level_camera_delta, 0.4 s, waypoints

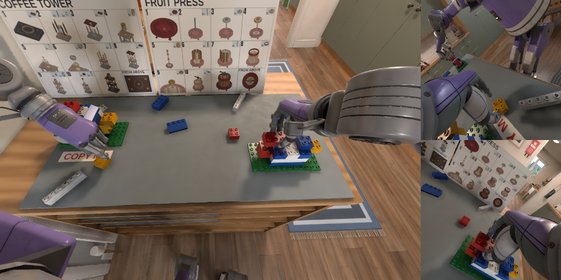R 168 320 236, 0 100 1, -2 -1 100, 26, tips 15 25 124, 23 66 126, 6 67 125, -10 43 56. L -308 380 221, 0 100 0, -95 0 33, 25, tips 15 -19 124, 15 -75 125, 6 -44 74, -10 -40 66. Base. Head 15 55. Camera 435, 0 82 57, 100 0 0

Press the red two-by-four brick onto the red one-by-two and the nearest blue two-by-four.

R500516502500499500486t502518495i499491498m500491497r500499500 L500500500500500500501t500500500i500500500m500500499r500500500 B500500500
